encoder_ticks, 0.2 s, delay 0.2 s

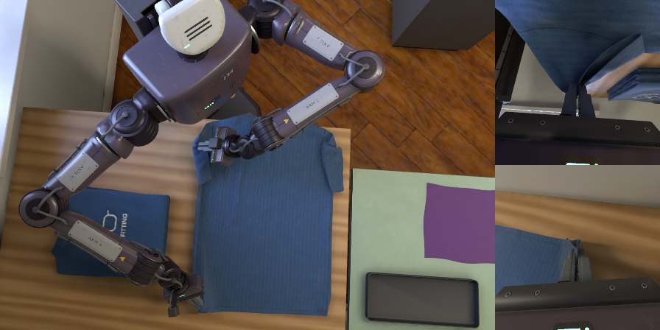R joints 98 91 -110 110 -40 -22 -53, 536 -457 871, 65 -11 -75, -38 -90 -19, 3. L joints 96 17 -104 122 -35 25 62, 182 -127 912, -57 -47 -67, 63 -77 0, 3. Torso joints 650. Base. Camera 439 -178 2074, -10 10 -99, 67 75 1
3167,3081,792,3298,1594,1801,1440,3,3145,2239,861,3436,1650,2331,2756,3,650,0,0,2048

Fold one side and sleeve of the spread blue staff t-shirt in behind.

3190,2976,819,3263,1445,1760,1557,0,3217,2272,890,3414,1620,2465,2734,5,650,0,0,2048
